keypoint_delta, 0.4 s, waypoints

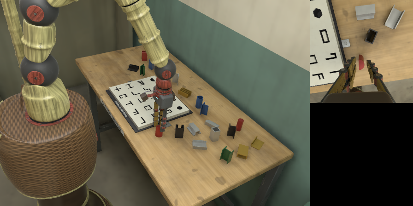R 61 807 897, -1 100 0, 37 0 -93, 33. Base. Camera 876, 3 61 79, 100 -4 0

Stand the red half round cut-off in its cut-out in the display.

R499513498510500479491500525
